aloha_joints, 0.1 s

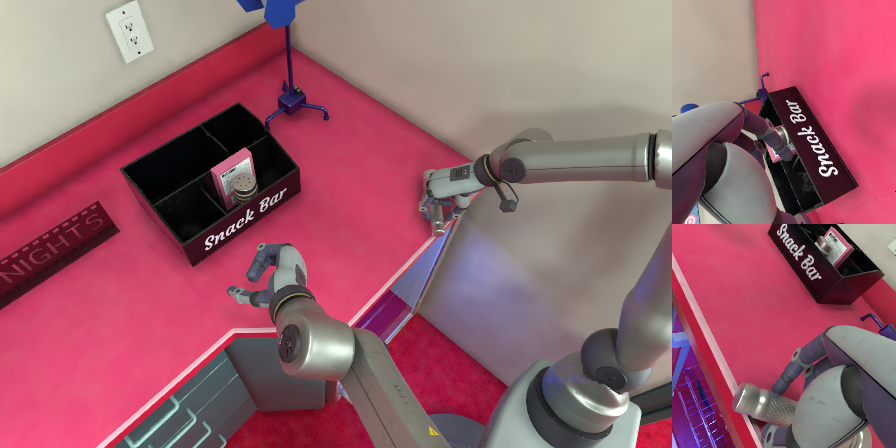R joints 9 3 118 -2 24 -33, 426 -356 29, 0 -1 -100, 95 32 -1, 11, tips 17 28 136, 25 74 138, 5 36 98, -11 31 88. L joints -26 26 102 -58 4 -38, 642 30 171, 85 13 -51, -6 99 14, 32, tips 16 -14 137, 26 -88 138, 6 -37 98, -11 -31 88. Camera 364 262 851, 25 -49 -84, -87 -50 3
[-0.461, 0.452, 1.772, -1.005, 0.064, -0.668, 0.30, 0.016, -0.014, 0.137, 0.026, -0.088, 0.138, 0.006, -0.037, 0.098, -0.011, -0.031, 0.088, 0.163, 0.049, 2.067, -0.030, 0.411, -0.577, 0.11, 0.017, 0.028, 0.136, 0.025, 0.074, 0.138, 0.005, 0.036, 0.098, -0.011, 0.031, 0.088]

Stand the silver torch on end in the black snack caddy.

[-0.460, 0.451, 1.773, -1.012, 0.064, -0.662, 0.30, 0.016, -0.014, 0.137, 0.026, -0.088, 0.138, 0.005, -0.037, 0.098, -0.011, -0.031, 0.088, 0.163, 0.049, 2.067, -0.030, 0.411, -0.577, 0.00, 0.017, 0.036, 0.136, 0.024, 0.063, 0.138, 0.005, 0.036, 0.098, -0.011, 0.030, 0.088]
